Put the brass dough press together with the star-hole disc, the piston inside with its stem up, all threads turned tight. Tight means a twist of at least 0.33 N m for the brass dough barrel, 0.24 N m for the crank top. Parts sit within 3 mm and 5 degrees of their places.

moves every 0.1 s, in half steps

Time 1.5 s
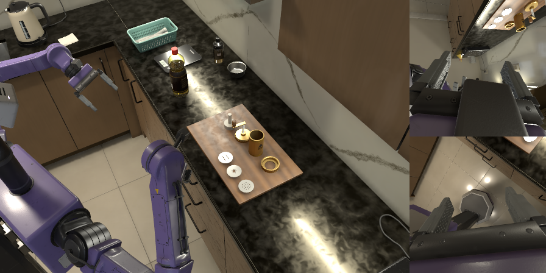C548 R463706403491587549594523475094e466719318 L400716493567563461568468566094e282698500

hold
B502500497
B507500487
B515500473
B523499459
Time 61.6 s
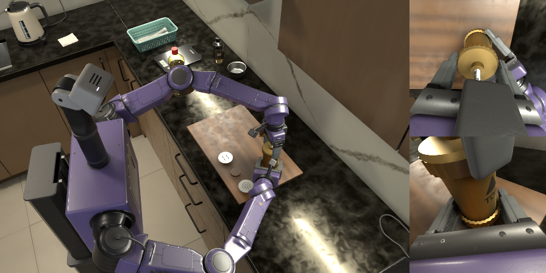C548 R547791475527534590596500471071e492755354 L546771472500600500527500404070e468704501

hold
L500498500
hold
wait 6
L500498500500500500524
L500500500
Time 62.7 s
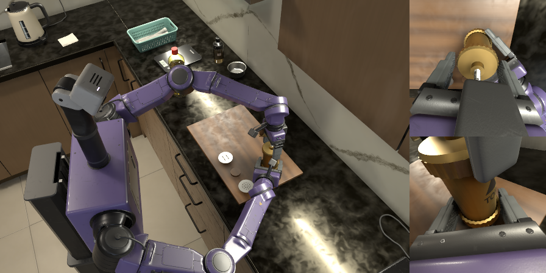C548 R547791475527534590596500471071e492755354 L546770472500600500527500404093e468703501

hold
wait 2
L500484500
L500460500
L498442501500492500500
L496438501500478500500
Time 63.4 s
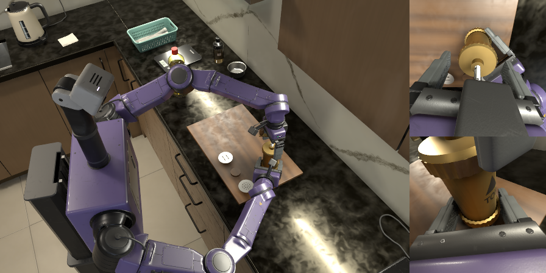C548 R547791475527534590596500471071e492755354 L546767472500600500528500404094e468702500

L488452503500444500500
L479470504500400500500
L476484504500362500500
L482494502500340500500
L491498501500330500500
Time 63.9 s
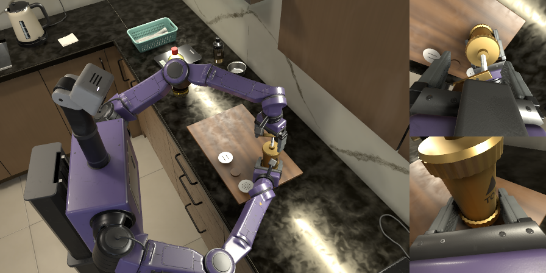C548 R547791475527534590596500471071e492755354 L543760473500600500577500436094e465697503

L496500501500326500500
L500500500500324500500e498492494
L500500500500322500500
L500500500500322500500
L500500500500322500500
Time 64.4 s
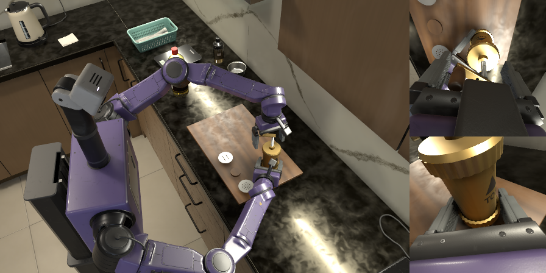C548 R547791475527534590596500471071e492755354 L543760473500600500592500540094e465696502

L500500500500322500500
L500500500500324500500
L500500500500324500500
L500500500500324500500e496490491
L500500500502324499500
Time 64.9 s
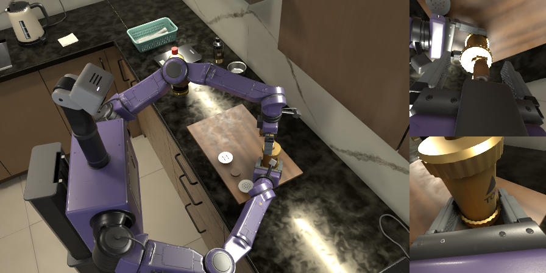C548 R547791475527534590596500471071e492755354 L543760473500600500504500600094e465696501

L500500500502322499500
L500498500502322499500
L500498500500322500500
L500500500500324500500
L500500500500324500500
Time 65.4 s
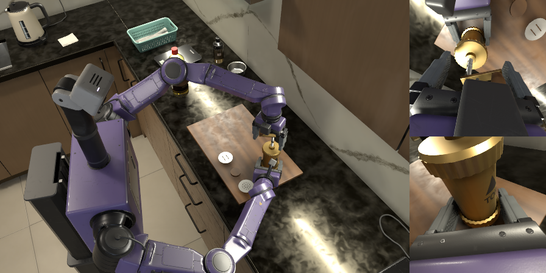C548 R547791475527534590596500471071e492755354 L543760473500600500417500556094e464694500

L500500500500324500500
L500500500500324500500e497488488
L499500498500322500500
L500500500500322500500
L506502498500322500500
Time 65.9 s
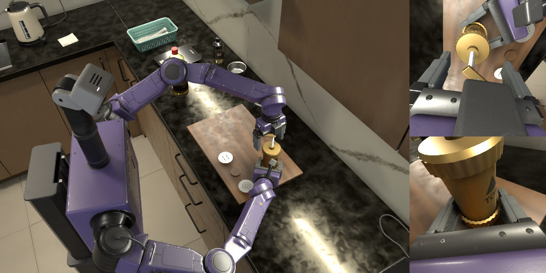C548 R547791475527534590596500471071e492755354 L543760473500600500419500441094e464692497

L518504498500324500500
L522520497500354500500
L519546497500402500500
L512560497
L507560500
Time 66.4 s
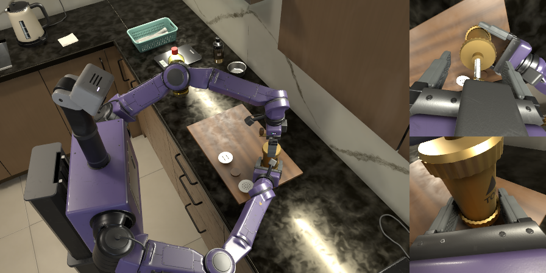C548 R547791475527534590596500471071e492755354 L546764472500600500489500401094e466695494

L503544501
hold
hold
hold
hold
